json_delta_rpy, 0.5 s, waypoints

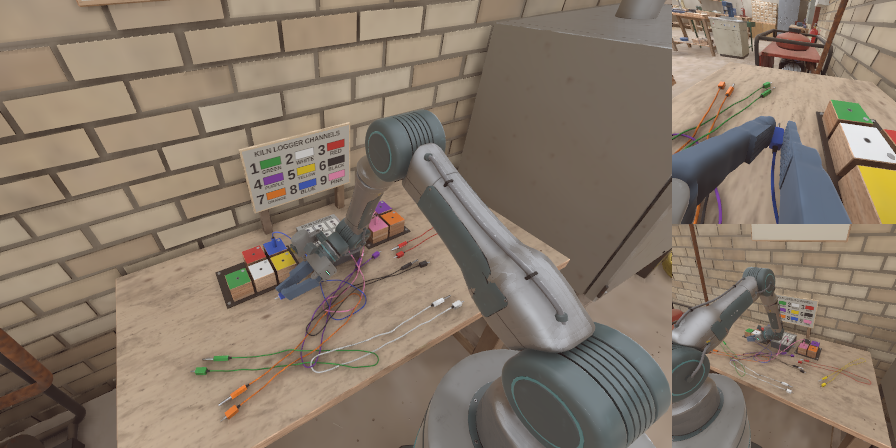R 591 170 77, 2 91 -41, 98 -9 -16, 12. Base. Camera 45 324 760, 66 -40 -64, -54 -84 -3

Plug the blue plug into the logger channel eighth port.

{"arm": {"position": {"x": 32.0, "y": -89.0, "z": 51.9}, "rotation": {"roll": -27.7, "pitch": 20.8, "yaw": 1.0}, "grip": 0.00}}
